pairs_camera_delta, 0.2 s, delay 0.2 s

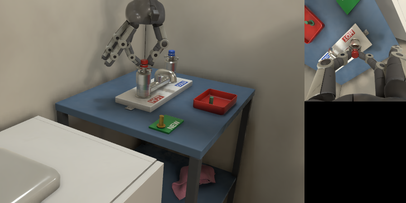R -25 -129 908, -4 92 39, -97 6 -24, 16, tips 0 -22 175, 30 109 170, 0 18 177, -30 111 167. Base. Camera 369, 4 -92 -38

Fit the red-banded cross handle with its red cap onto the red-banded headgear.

position x=-1 y=+16 z=+7 grip=-16 thumb thumb_x=+0 thumb_y=+24 thumb_z=-11 index index_x=+0 index_y=+0 index_z=+0 middle middle_x=+0 middle_y=-36 middle_z=-20 ring ring_x=+0 ring_y=-13 ring_z=+8 | base forward=+0 left=+0 turn_left=+0.0
